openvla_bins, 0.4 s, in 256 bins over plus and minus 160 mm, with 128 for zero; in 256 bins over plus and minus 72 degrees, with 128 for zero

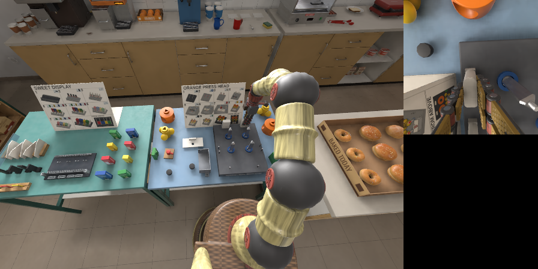R 296 -91 1038, 0 53 85, 6 85 -53, 21. Base. Camera 933, 0 -53 -85

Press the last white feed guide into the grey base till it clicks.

128 130 130 128 128 128 23 128 128 128
